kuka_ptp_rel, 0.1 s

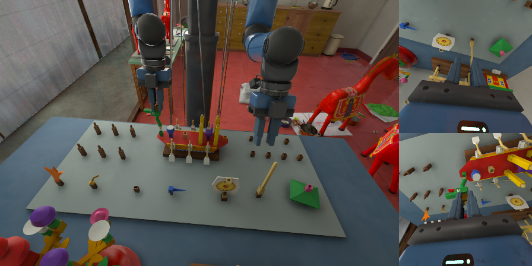R joints -22 -11 119 -4 -97 21, 387 -112 205, 20 0 -98, 0 100 0, 13. L joints -2 5 105 -2 -91 8, 527 212 226, 32 3 -95, -12 99 0, 25. Torso joints 841. Base. Camera 870 53 560, -72 -3 -69, -7 100 4

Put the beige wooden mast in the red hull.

R: PTP_REL {A1 0.03, A2 -0.07, A3 0.06, A4 0.01, A5 0.03, A6 -0.03}
R: GRIP(8.5)
L: PTP_REL {A1 1.18, A2 1.79, A3 -2.37, A4 0.27, A5 0.89, A6 -0.75}
